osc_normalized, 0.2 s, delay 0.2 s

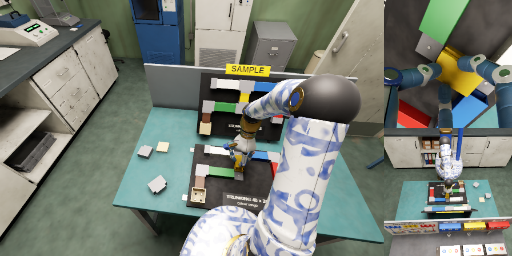R 430 -4 925, -22 -1 -98, 97 -2 -22, 28, tips 0 -17 143, 23 8 147, -23 8 147. Base. Camera 18 161 1599, 65 8 -76, 12 -99 0

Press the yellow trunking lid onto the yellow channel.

[0.000, 0.000, 0.000, 0.000, 0.000, 0.000, 0.81, 0.000, 0.000, 0.000, 0.000, 0.000, 0.000, 0.000, 0.000, 0.000, 0.000, 0.000, 0.000]
